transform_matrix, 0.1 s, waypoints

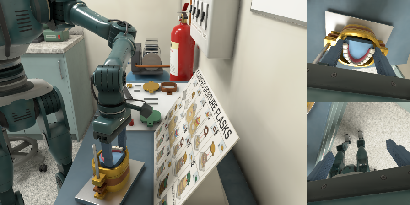R 378 -176 1225, 0 0 -100, 0 -100 0, 110. L 572 112 948, 1 -1 -100, 48 -88 1, 63. Base. Camera 1038 -150 1347, -69 58 -43, 65 76 0
right matrix: 1.000 -0.001 -0.001 0.378 -0.001 -1.000 0.001 -0.176 -0.001 -0.001 -1.000 1.225; gripper: 0.110
left matrix: 0.876 0.483 0.005 0.572 0.483 -0.876 -0.010 0.112 0.000 0.011 -1.000 0.948; gripper: 0.063
base: 0.000 0.000 0.000

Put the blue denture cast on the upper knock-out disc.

left matrix: 0.875 0.483 0.006 0.572 0.483 -0.875 -0.010 0.113 0.000 0.011 -1.000 0.946; gripper: 0.053
